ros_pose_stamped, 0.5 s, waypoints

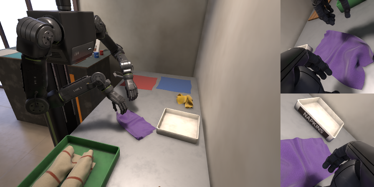R 339 -67 898, 3 -1 -100, 100 -4 3, 33, tips 13 17 104, 18 62 105, 4 63 105, -11 64 102, -23 65 91. L 340 94 886, 2 -3 -100, -61 79 -3, 30, tips 13 -20 104, 18 -61 105, 3 -63 105, -10 -63 102, -23 -65 92. Base. Camera 613 -721 1383, -21 85 -48, 97 26 3
right_pose: {position: {x: 0.3387, y: -0.0669, z: 0.8978}, orientation: {x: 0.721, y: 0.692, z: 0.009, w: 0.015}}
right_gripper: {position: 0.0327}
right_thumb: {thumb_x: 0.0127, thumb_y: 0.0174, thumb_z: 0.1043}
right_index: {index_x: 0.0176, index_y: 0.0620, index_z: 0.1052}
right_middle: {middle_x: 0.0036, middle_y: 0.0635, middle_z: 0.1050}
right_ring: {ring_x: -0.0109, ring_y: 0.0638, ring_z: 0.1018}
right_little: {little_x: -0.0234, little_y: 0.0649, little_z: 0.0914}
left_pose: {position: {x: 0.3396, y: 0.0943, z: 0.8863}, orientation: {x: -0.321, y: 0.947, z: -0.017, w: 0.005}}
left_gripper: {position: 0.0300}
left_thumb: {thumb_x: 0.0130, thumb_y: -0.0196, thumb_z: 0.1042}
left_index: {index_x: 0.0175, index_y: -0.0615, index_z: 0.1053}
left_middle: {middle_x: 0.0035, middle_y: -0.0629, middle_z: 0.1050}
left_ring: {ring_x: -0.0104, ring_y: -0.0631, ring_z: 0.1023}
left_little: {little_x: -0.0230, little_y: -0.0648, little_z: 0.0916}
base: {forward: 0.0000, left: 0.0000, turn_left: 0.000}

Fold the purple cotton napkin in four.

right_pose: {position: {x: 0.3804, y: -0.0606, z: 0.8888}, orientation: {x: 0.684, y: 0.729, z: 0.012, w: 0.013}}
right_gripper: {position: 0.0340}
right_thumb: {thumb_x: 0.0127, thumb_y: 0.0157, thumb_z: 0.1043}
right_index: {index_x: 0.0176, index_y: 0.0629, index_z: 0.1051}
right_middle: {middle_x: 0.0036, middle_y: 0.0631, middle_z: 0.1049}
right_ring: {ring_x: -0.0109, ring_y: 0.0636, ring_z: 0.1018}
right_little: {little_x: -0.0234, little_y: 0.0647, little_z: 0.0914}
left_pose: {position: {x: 0.3311, y: 0.0673, z: 0.8434}, orientation: {x: -0.271, y: 0.963, z: -0.012, w: 0.002}}
left_gripper: {position: 0.0342}
left_thumb: {thumb_x: 0.0130, thumb_y: -0.0157, thumb_z: 0.1041}
left_index: {index_x: 0.0176, index_y: -0.0627, index_z: 0.1054}
left_middle: {middle_x: 0.0035, middle_y: -0.0625, middle_z: 0.1056}
left_ring: {ring_x: -0.0104, ring_y: -0.0627, ring_z: 0.1022}
left_little: {little_x: -0.0230, little_y: -0.0646, little_z: 0.0916}
base: {forward: 0.0000, left: -0.0001, turn_left: 0.000}
